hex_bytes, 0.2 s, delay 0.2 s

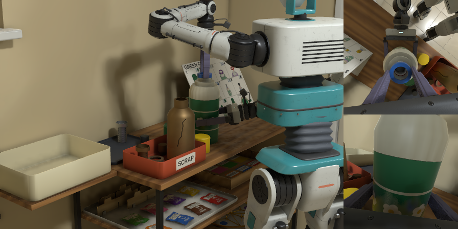R 114 632 2169, -98 18 6, 6 0 100, 123. L 134 443 2167, 0 100 -1, 10 -1 -99, 58. Base. Camera 725, 0 27 96, 100 0 0

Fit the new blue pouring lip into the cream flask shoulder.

8008008008008008001EE80C7FD83A800800800A07800800800
